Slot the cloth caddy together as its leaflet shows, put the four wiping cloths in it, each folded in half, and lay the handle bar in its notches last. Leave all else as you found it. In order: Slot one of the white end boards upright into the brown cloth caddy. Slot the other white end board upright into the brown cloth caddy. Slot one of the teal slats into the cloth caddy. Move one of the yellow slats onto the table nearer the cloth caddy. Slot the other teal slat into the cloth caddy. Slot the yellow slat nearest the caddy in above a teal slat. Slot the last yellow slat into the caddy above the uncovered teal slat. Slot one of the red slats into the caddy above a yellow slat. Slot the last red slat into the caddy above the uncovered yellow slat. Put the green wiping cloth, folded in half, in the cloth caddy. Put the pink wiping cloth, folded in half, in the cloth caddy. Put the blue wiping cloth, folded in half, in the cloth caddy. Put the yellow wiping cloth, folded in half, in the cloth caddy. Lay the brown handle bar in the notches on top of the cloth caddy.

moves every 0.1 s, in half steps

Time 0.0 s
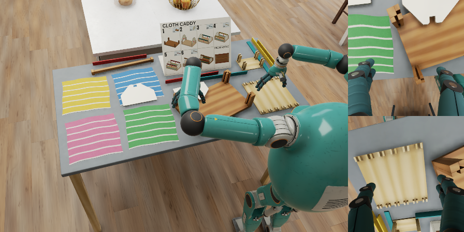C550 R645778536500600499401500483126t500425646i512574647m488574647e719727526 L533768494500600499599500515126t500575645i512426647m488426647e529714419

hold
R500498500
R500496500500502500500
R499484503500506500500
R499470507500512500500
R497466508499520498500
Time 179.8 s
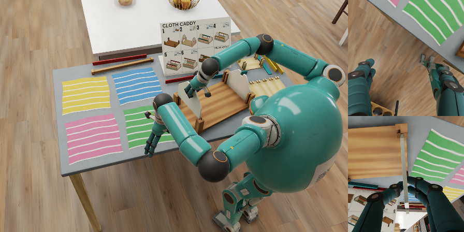C550 R536756496480594527416498445000t500491645i512507647m488508646e610701523 L501755426499600499566502575126t500575645i512426647m488426647e540692362

R500504500
R500506500
R500504500
R499504498
R500506500
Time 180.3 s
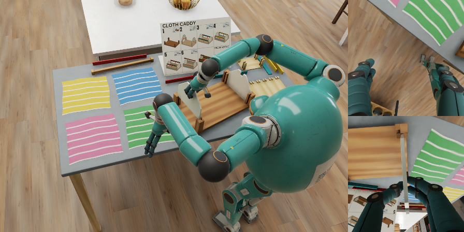C550 R536757496479594527416498445000t500491645i512507647m488508646e610702523 L501755426499600499566502575126t500575645i512426647m488426647e540692362

R500506500
R500506500
R500506500
R498506501
R498506501
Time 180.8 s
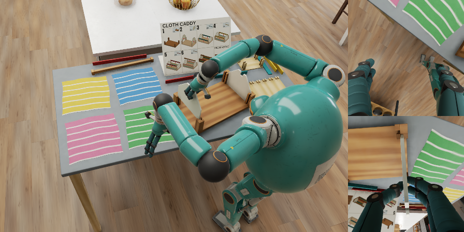C550 R536758495479594527416498445000t500491645i512507647m488508646e609703523 L501755426499600499566502575126t500575645i512426647m488426647e540692362

R501506502
R501506502
hold
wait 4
R500502500
R500504500
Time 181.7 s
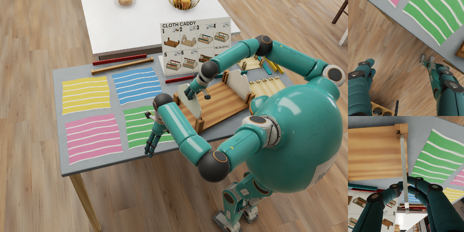C550 R536759496479594527416498445000t500491645i512507647m488508646e609703523 L501755426499600499566502575126t500575645i512426647m488426647e540692362

R498506501
R498508501
R500512500
R500512500
R499512503
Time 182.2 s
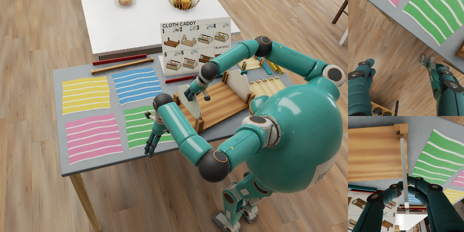C550 R536761495479594527416498445000t500491645i512507647m488508646e609704523 L501755426499600499566502575126t500575645i512426647m488426647e540692362

R499512503
R500512500
R500512500
R500512500
R498512501t500519491i500481490
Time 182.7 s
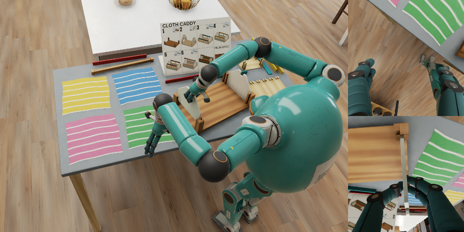C550 R536764495479594527416497445000t500491645i512507647m488508646e609706524 L501755426499600499566502575126t500575645i512426647m488426647e540692362

R499512503
R499512503
R501512502
R501512502
R499512503
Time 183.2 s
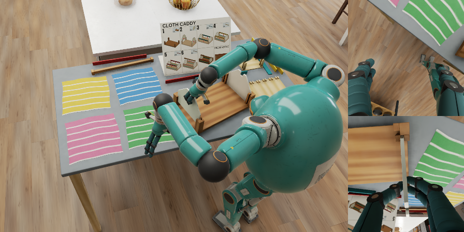C550 R536767496479594527416498445000t500490645i512507647m488508646e609708524 L501755426499600499566502575126t500575645i512426647m488426647e540692362

R498512501
R500512500e500500500
R500512500e501500502
R499512503e501504502
R499512503
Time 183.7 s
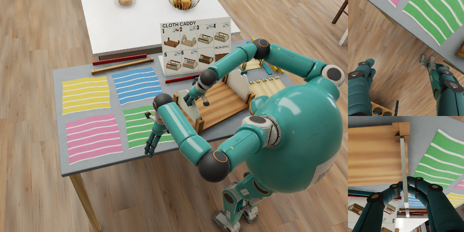C550 R536770496479594527416497445000t500490645i512507647m488508646e609709524 L501755426499600499566502575126t500575645i512426647m488426647e540692362

R498512501
R500514500
R501514502
R501512502500498500500
R500512500
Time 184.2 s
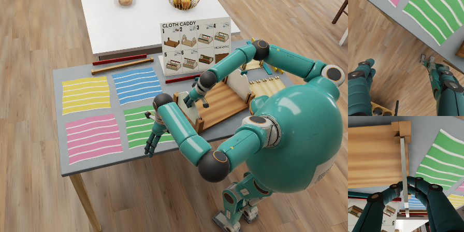C550 R536773496479594527416497445000t500491645i512507647m488508646e609710524 L501755426499600499566502575126t500575645i512426647m488426647e540692362

R498512501
R498512501
R499512503
R501510502
R500510500
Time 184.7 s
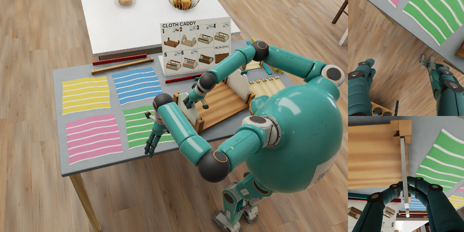C550 R536775496479594527417497445000t500491645i512507646m488508646e608712525 L502754426499600499566502575126t500575645i512426647m488426647e540692362

hold
hold
hold
hold
R501512502
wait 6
R500512500499500498500
hold
hold
R500504500t500510496i500490496m500492497 L500496500
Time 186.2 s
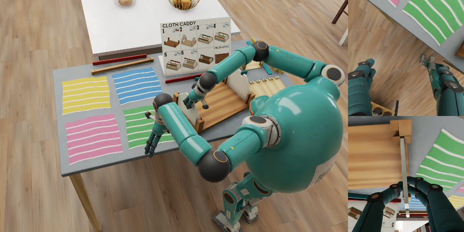C550 R536775496479594527417497445000t500490645i512507646m488508646e608712524 L502754426499600499566502575126t500575645i512426647m488426647e540692362

R502506499t500499500i500499500m500499500
Rt500499500i500501500m500501500
R502508499t500498500i500502500m500503500
Rt500497500i500503500m500504500
Rt500492499i500508499m500508499
